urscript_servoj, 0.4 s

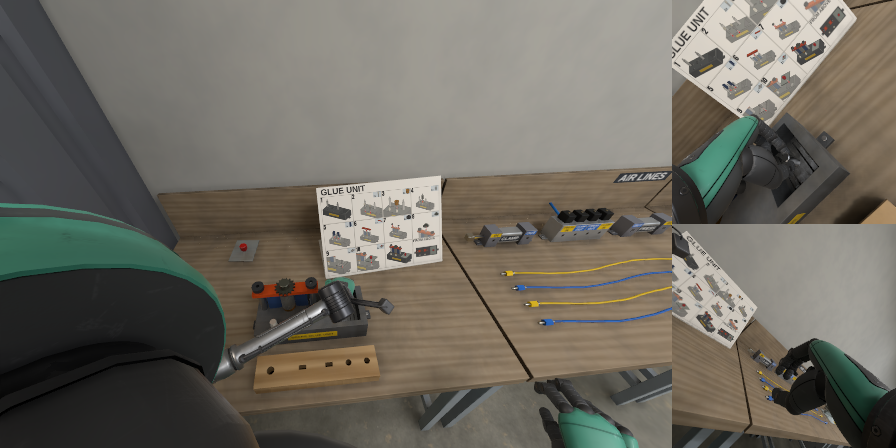R joints 20 74 -79 131 -66 -54 109, 365 -168 184, 70 11 -71, 65 31 69, 19, tips 15 30 124, 24 64 125, 6 64 125, -10 40 66, -22 39 59. L joints -10 24 -19 112 -12 -72 56, 396 242 52, 0 3 -100, -89 -45 -2, 2, tips 15 -34 124, 16 -57 125, 7 -45 63, -10 -43 56, -22 -42 51. Torso joints 418. Base. Head 34 40. Camera 73 48 667, 63 44 -64, 56 -83 0
servoj([0.3435, 1.2904, -1.3836, 2.2894, -1.1446, -0.9455, 1.8966]) # right
rq_move(204) # right
set_thumb([0.015, 0.030, 0.124]) # right
set_index([0.024, 0.064, 0.125]) # right
set_middle([0.006, 0.064, 0.125]) # right
set_ring([-0.010, 0.040, 0.066]) # right
set_little([-0.022, 0.039, 0.059]) # right
servoj([-0.1665, 0.4254, -0.3261, 1.9540, -0.2148, -1.2549, 0.9757]) # left
rq_move(250) # left
set_thumb([0.015, -0.034, 0.124]) # left
set_index([0.016, -0.057, 0.125]) # left
set_middle([0.007, -0.045, 0.063]) # left
set_ring([-0.010, -0.043, 0.056]) # left
set_little([-0.022, -0.042, 0.051]) # left
set_torso([0.418])
set_base([0.000, 0.000, 0.0000])
set_head([0.6001, 0.6911])

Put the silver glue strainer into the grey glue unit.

rq_move(203) # right
set_little([-0.021, 0.039, 0.059]) # right
servoj([-0.1682, 0.4225, -0.3280, 1.9458, -0.2223, -1.2427, 0.9809]) # left
rq_move(255) # left
set_thumb([0.016, -0.035, 0.123]) # left
set_index([0.016, -0.056, 0.125]) # left
set_little([-0.021, -0.041, 0.051]) # left
set_head([0.5990, 0.6913])
